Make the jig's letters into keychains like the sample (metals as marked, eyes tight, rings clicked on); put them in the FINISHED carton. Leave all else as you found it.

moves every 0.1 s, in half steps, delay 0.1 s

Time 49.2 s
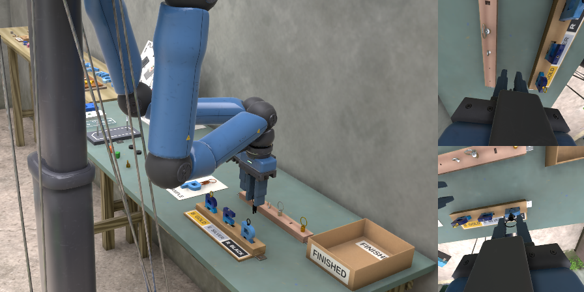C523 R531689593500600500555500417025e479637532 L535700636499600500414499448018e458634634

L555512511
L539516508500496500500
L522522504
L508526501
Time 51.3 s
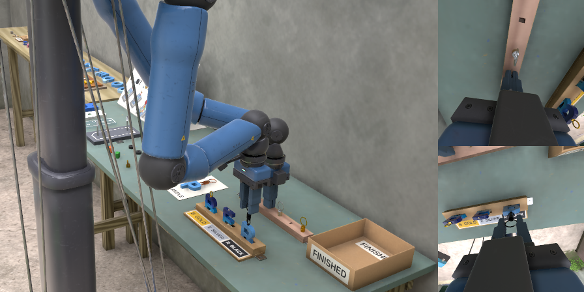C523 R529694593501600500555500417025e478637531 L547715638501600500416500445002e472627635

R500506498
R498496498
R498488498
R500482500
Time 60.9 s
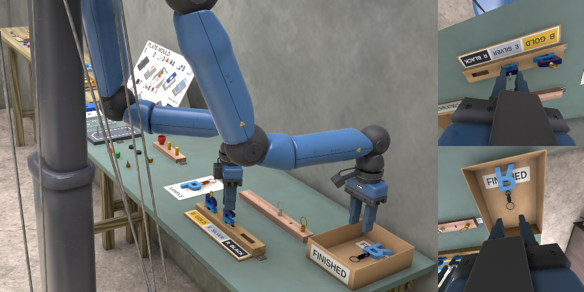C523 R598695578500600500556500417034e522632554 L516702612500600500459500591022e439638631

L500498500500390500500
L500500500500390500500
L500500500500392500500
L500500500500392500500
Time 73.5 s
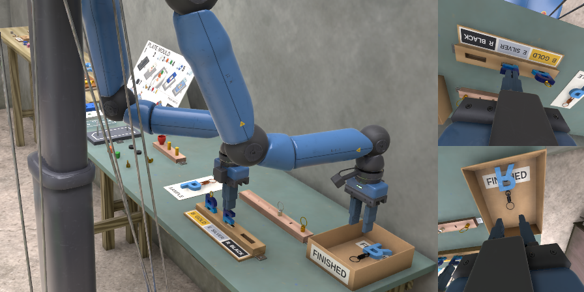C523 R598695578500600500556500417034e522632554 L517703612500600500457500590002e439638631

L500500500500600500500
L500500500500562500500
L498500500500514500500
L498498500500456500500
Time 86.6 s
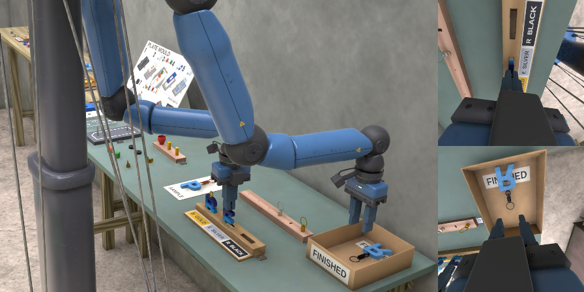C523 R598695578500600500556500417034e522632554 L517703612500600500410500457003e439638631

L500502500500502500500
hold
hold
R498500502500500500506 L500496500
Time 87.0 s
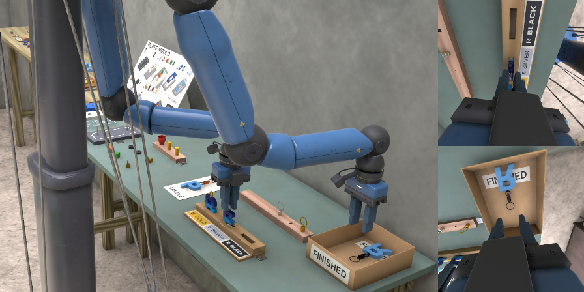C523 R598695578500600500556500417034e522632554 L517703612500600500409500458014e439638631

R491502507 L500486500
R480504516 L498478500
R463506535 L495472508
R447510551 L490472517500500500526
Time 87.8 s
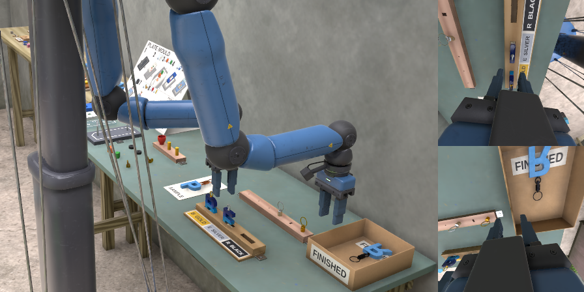C523 R577699599500600500555499417040e509636556 L509696626500600500409500458040e431639633

R445512551 L449492594
R458508538 L447492596
R472504526 L447492596
R483504514 L447492594
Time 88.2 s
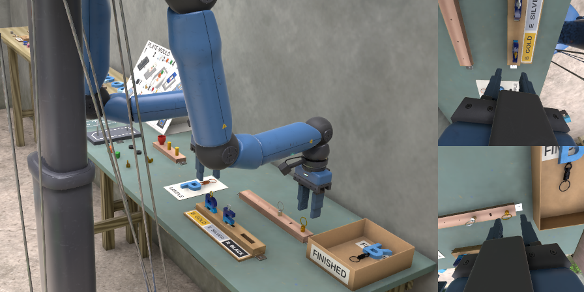C523 R568701606500600500555500417040e505636557 L497694647500600499409500458040e420638632

L452492588
L457494580
R500500500 L466494567
L471496552
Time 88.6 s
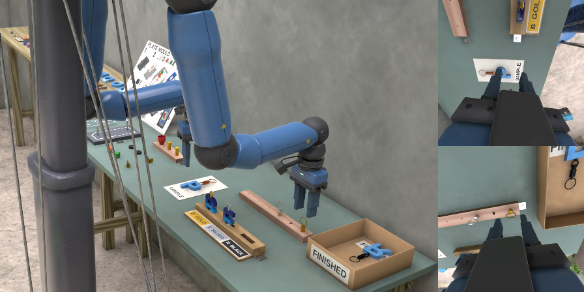C523 R568701607500600500555500417040e505636557 L488692663500600499409500458040e417638628

L481498534
L490498521
L495498510
hold
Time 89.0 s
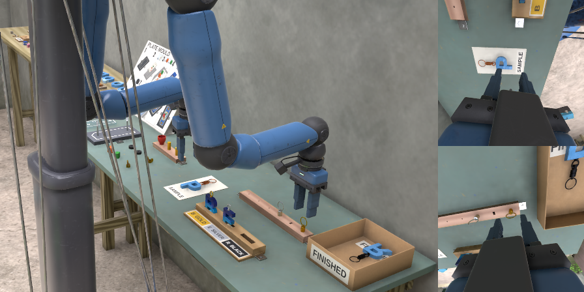C523 R568701607500600500555500417040e505636557 L486692667500600500409500458040e417638627

hold
hold
R500508500
R500518500
R500530500
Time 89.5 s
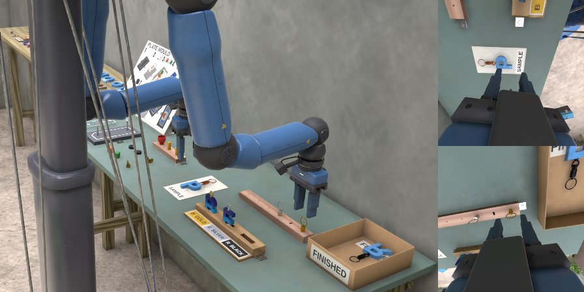C523 R568703607500600500555500417040e505636557 L486692667500600500409500458040e417638627

R500536500
R500530500
R500518500
L500500500
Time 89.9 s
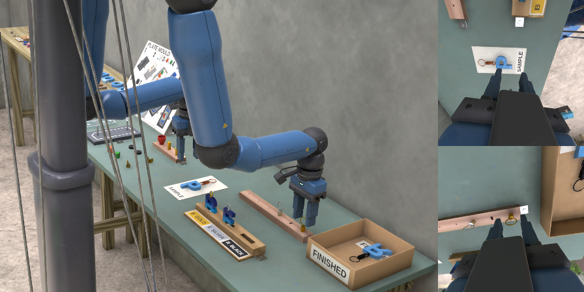C523 R568710607500600500555500417040e506636558 L486692667500600500409500458040e417638627

R500500500
R500500500500500500460
hold
hold
hold
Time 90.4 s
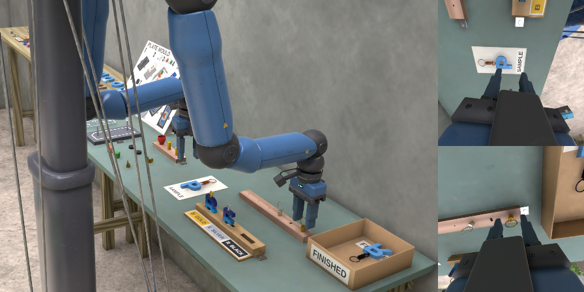C523 R568710607500600500555500417033e506636558 L486692667500600500409500458040e417638627

hold
hold
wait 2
R500488500
R500476500
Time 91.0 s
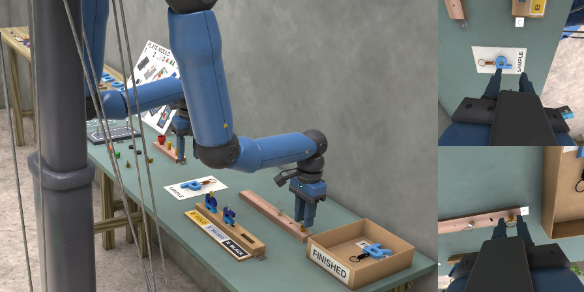C523 R568709607500600500555500417025e506636558 L486692667500600500409500458040e417638627

R500458500
R498440500
R490436503
R479440506
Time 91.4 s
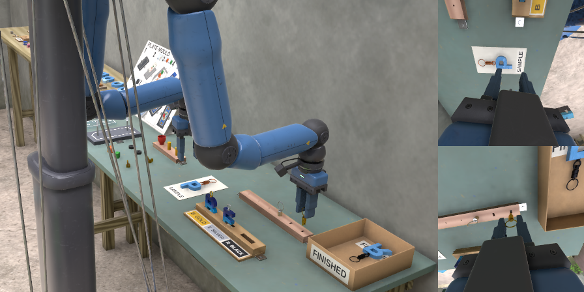C523 R567699607500600500555500417025e505637557 L486692667500600500409500458040e417638627

R467452511
R456466516
R438480522
R421492529
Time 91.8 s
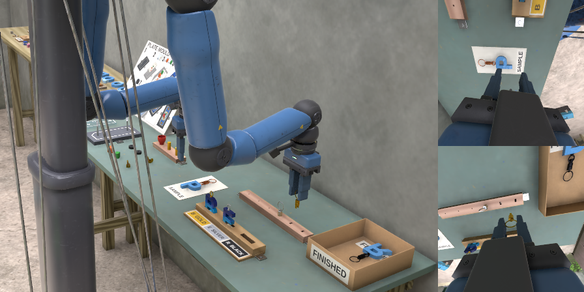C523 R559690610500600500555500417025e500638555 L486692667500600500409500458040e417638627

R411498532
R407498534
R405500534
R404502535
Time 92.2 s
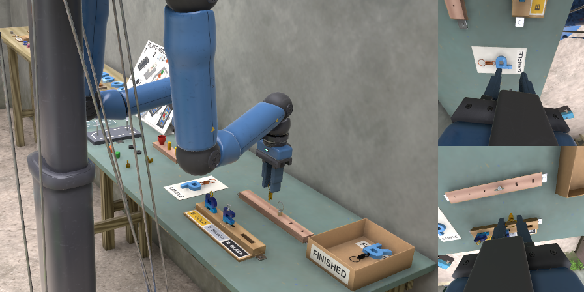C523 R539689617501600500555499417025e494638551 L486692667500600500409500458040e417638627

R404500535
R407500534
R415500532
R425500529
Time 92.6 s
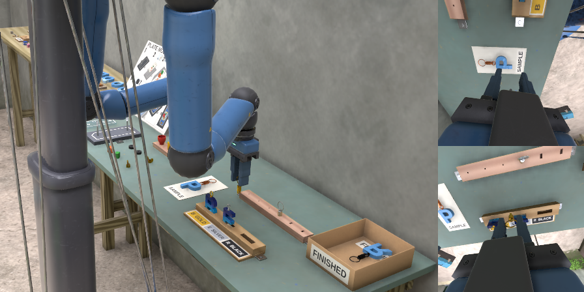C523 R516689625501600500555499417025e491639550 L486692667500600500409500458040e417638627

R440500523
R454500518
R469500513
R481500506
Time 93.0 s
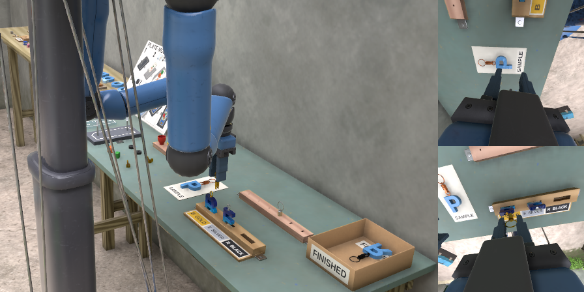C523 R506689629500600500555500417025e491638551 L486692667500600500409500458040e417638627

R492500503
hold
hold
hold
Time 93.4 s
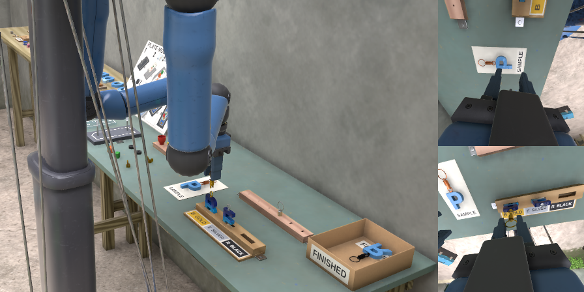C523 R504689630500600500555500417025e491638551 L486692667500600500409500458040e417638627

hold
R500508500
R500516500
R500516500
R500514500
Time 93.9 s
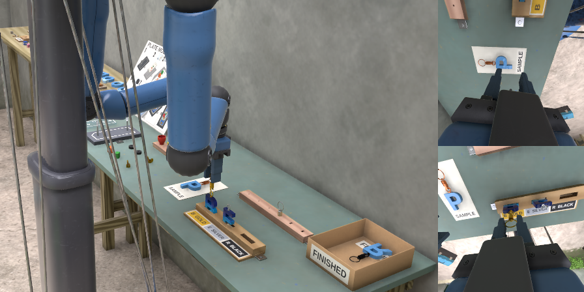C523 R505692630500600500555500417025e491638551 L486692667500600500409500458040e417638627

R500514500
R500514500
R500512500
R500514500
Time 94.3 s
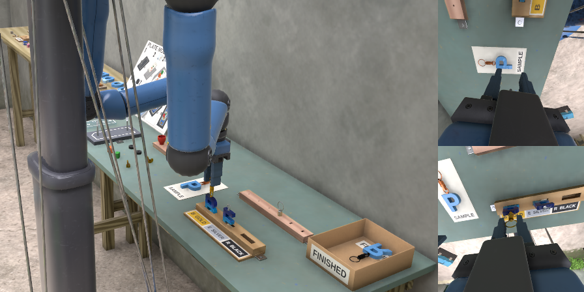C523 R505694630500600500555500417025e491638551 L486692666500600500409500458040e417638627

hold
hold
R500504500
R500496500
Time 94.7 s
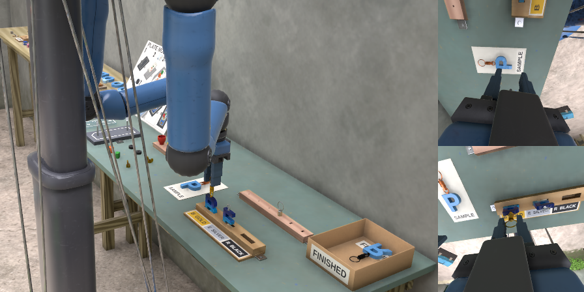C523 R505694630500600500555500417025e491638551 L486692667500600500409500458040e417638627

R500488500
R500482500
R500486498
hold
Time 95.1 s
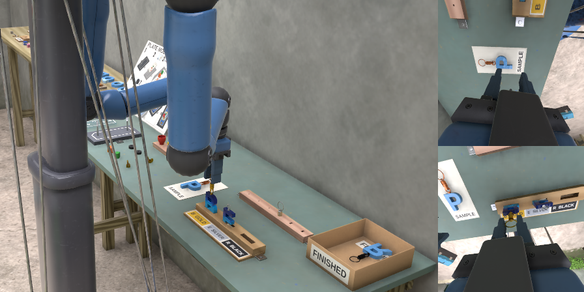C523 R505691630500600500555500417025e491638551 L486692667500600500409500458040e417638627

hold
hold
R500488502
R500476500
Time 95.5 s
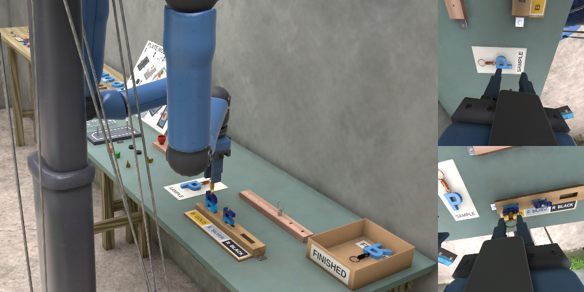C523 R505690630500600500555500417025e491638551 L486692667500600500409500458040e417638627

R502468496
R511466493
R527472486
R544478476
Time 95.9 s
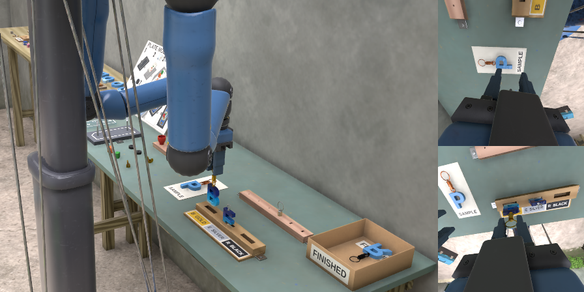C523 R508683628500600500555500417025e491638551 L486692667500600500409500458040e417638627

R566480464
R582480455
R591482452
R595486448
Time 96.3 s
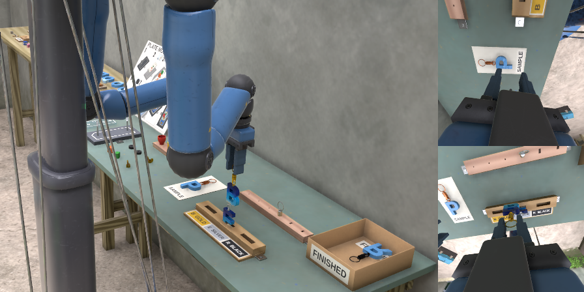C523 R525679619499600500555501417025e492639549 L486692667500600500409500458040e417638627

R597494449498502498500
R597498449
R597500449500502500500
R597500449500504500500
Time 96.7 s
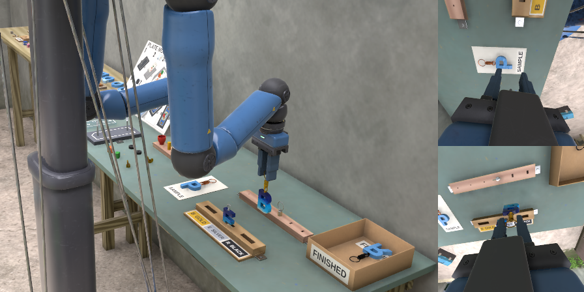C523 R546678608499600500554501416025e494638550 L486692667500600500409500458040e417638627

R597500449
R599500449498502498500
R599500449
R599498449498502498500
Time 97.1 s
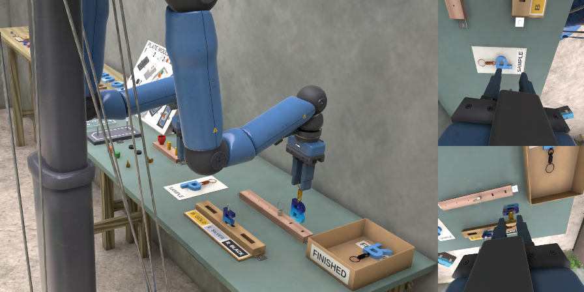C523 R567678596499600500553501415025e503637553 L486692667500600500409500458040e417638627

R597498449
R597500449500502498500
R597500449500504498500
R597500451
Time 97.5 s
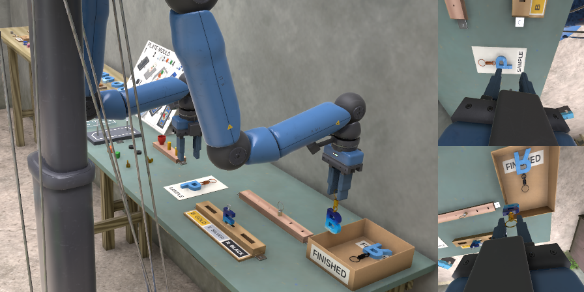C523 R589678585500600500551500414025e516634555 L486692667500600500409500458040e417638627

R591498454
R580498459500502500500
R565498466
R551498474
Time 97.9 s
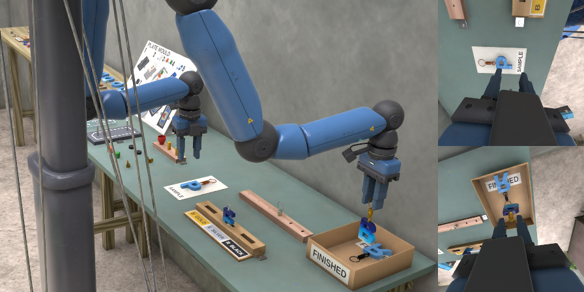C523 R606679575499600500550501413025e530629555 L486692667500600500409500458040e417638627

R534498483
R519498490
R507498495
R502498498
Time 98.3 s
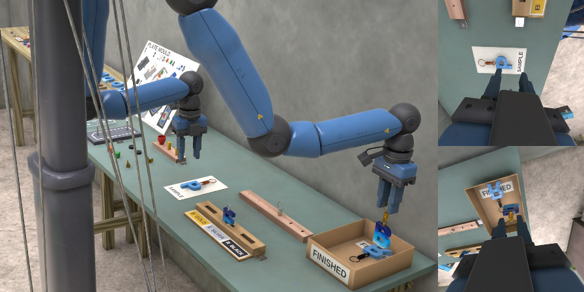C523 R611678573499600500550500413025e534626555 L486692667500600500409500458040e417638627

hold
hold
R500510502500502500509
R500522500
R500540500
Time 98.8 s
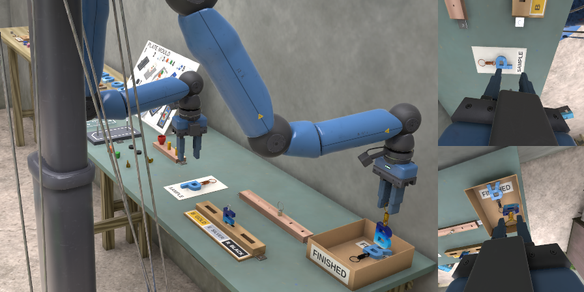C523 R612681573499600500549500413025e534626555 L486692667500600500409500458040e417638627

R500552500
R498554500
R498546500
R498532498
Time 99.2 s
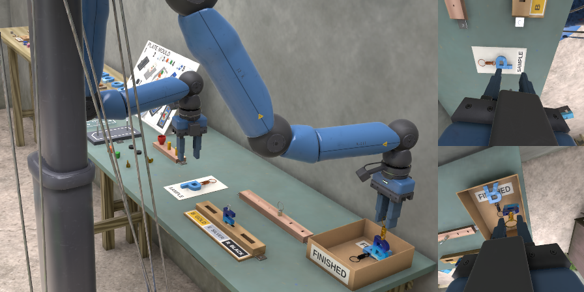C523 R611691573499600500549500413026e534626555 L486692667500600500409500458040e417638627

R494518495
R481508490
R467504483
R454510476
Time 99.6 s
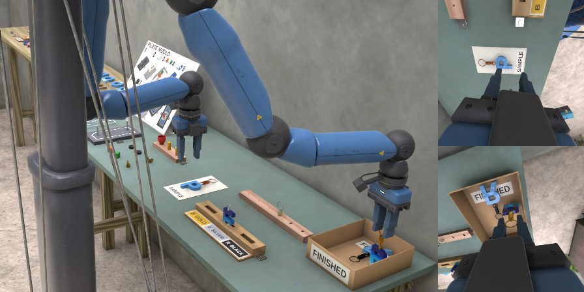C523 R608695570500600500549500413026e530629553 L486692667500600500409500458040e417638627

R448516471500500500509
R448526471
R452534474
R460544478
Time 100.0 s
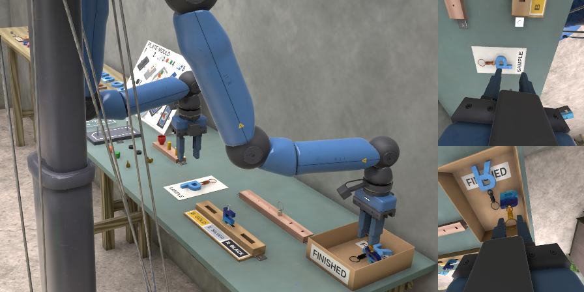C523 R597700564500600500549500413027e519634550 L486692667500600500409500458040e417638627

R468550481
R475554486
R483556490
R488552495
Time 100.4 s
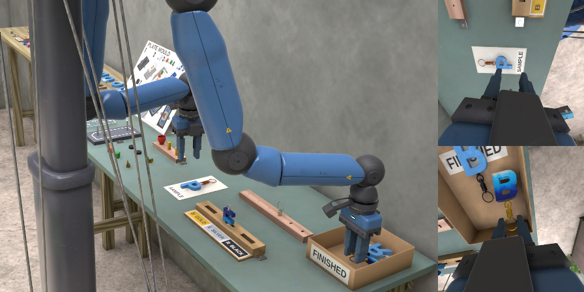C523 R592710562500600500549500413026e515635549 L486692667500600500409500458040e417638627

R494544497
R498532498
R498518498500500500510
R498508500500500500508
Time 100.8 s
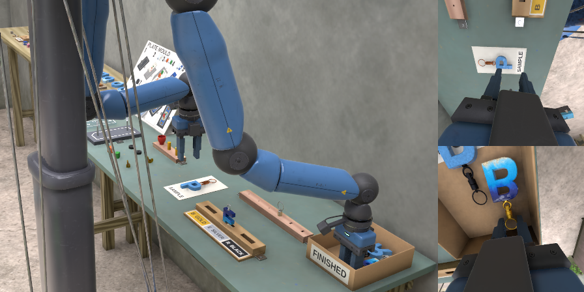C523 R590719561500600500549500413026e516635549 L486692667500600500409500458040e417638627

hold
hold
R500498500
hold
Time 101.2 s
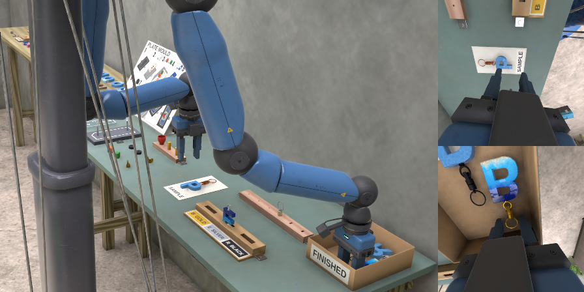C523 R590720561500600500549500413034e516635549 L486692667500600500409500458040e417638627

hold
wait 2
R500488500
R500474500
R500452500
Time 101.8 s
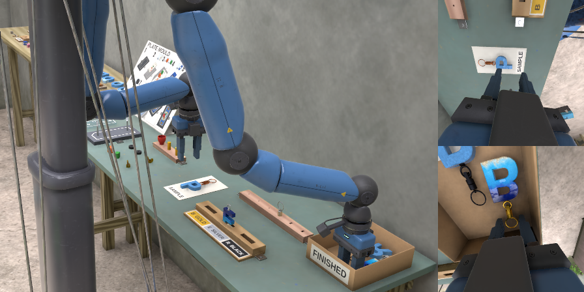C523 R591717561500600500549500413034e515635548 L486692667500600500409500458040e417638627

R498434500
R498426502
R497428506
R493442513
